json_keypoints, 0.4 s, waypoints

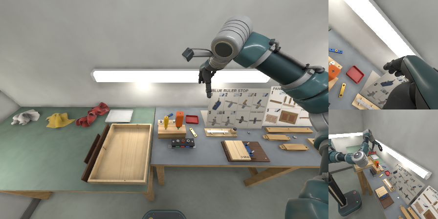R 540 -178 438, -7 -14 -99, 100 1 -7, 96, tips 15 -12 123, 21 106 124, 4 106 125, -13 107 122, -28 104 102. Base. Head 0 45. Camera 136 -4 712, 70 0 -71, 0 -100 0
{"arm": {"points": [548.4, -160.4, 556.5, 482.6, -178.3, 442.0, 598.3, -176.8, 434.0], "thumb": [14.9, -12.0, 123.1], "index": [21.1, 105.7, 124.2], "middle": [3.9, 106.3, 125.3], "ring": [-12.6, 106.7, 121.6], "little": [-28.2, 104.4, 102.2]}, "base": [0.0, 0.0, 0.000], "head": [0.001, 0.787]}

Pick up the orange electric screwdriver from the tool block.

{"arm": {"points": [477.5, -106.4, 429.5, 417.3, -119.1, 311.2, 533.1, -111.9, 308.5]}, "base": [-0.2, 0.0, 0.000]}
